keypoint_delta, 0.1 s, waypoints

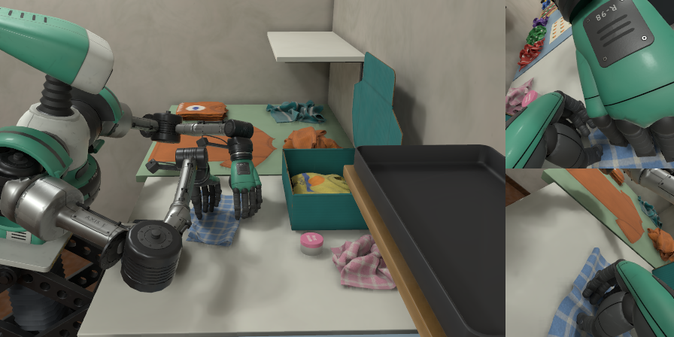R -141 602 1113, 4 100 0, 6 -1 100, 20, tips 14 27 124, 21 64 125, 4 61 125, -13 59 122, -27 61 109. L -38 603 1107, -2 100 0, -17 0 99, 21, tips 15 -27 124, 21 -66 125, 4 -60 125, -13 -61 122, -27 -62 109. Base. Camera 1418, 0 40 92, 100 0 0

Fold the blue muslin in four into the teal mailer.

R500504501501499509500499486t501507500i500495500m500494500r500492500l500493500 L500502500501500490498500510t500495500i500504500m500506500r500507500l500507500 B500501500
